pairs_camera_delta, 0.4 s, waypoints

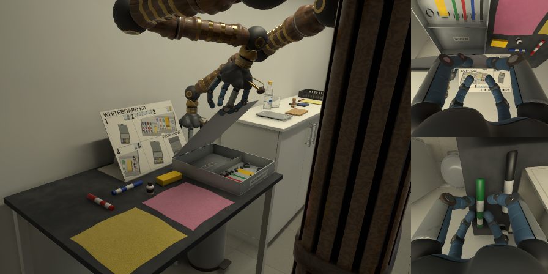R -83 42 1668, -6 96 29, -100 -3 -9, 37, tips 0 -28 179, 35 3 181, 0 28 179, -29 -1 180. L 63 -116 1181, -38 77 50, 8 57 -82, 50, tips 0 35 179, 35 0 179, 0 -35 179, -35 0 179. Base. Camera 560, 6 -95 -30

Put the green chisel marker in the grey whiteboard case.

R: position x=+2 y=+6 z=+5 rotation rx=+0.7 ry=-0.1 rz=-0.1 grip=-12 thumb thumb_x=+0 thumb_y=+6 thumb_z=-1 index index_x=-14 index_y=-4 index_z=-2 middle middle_x=+0 middle_y=-6 middle_z=-1 ring ring_x=+7 ring_y=+1 ring_z=-1 | L: position x=+0 y=+0 z=+1 rotation rx=-0.1 ry=+0.0 rz=+0.0 grip=-1 thumb thumb_x=+0 thumb_y=+0 thumb_z=+0 index index_x=-1 index_y=-1 index_z=+0 middle middle_x=+0 middle_y=-1 middle_z=+0 ring ring_x=-1 ring_y=+0 ring_z=+0 | base forward=+0 left=+0 turn_left=+0.0
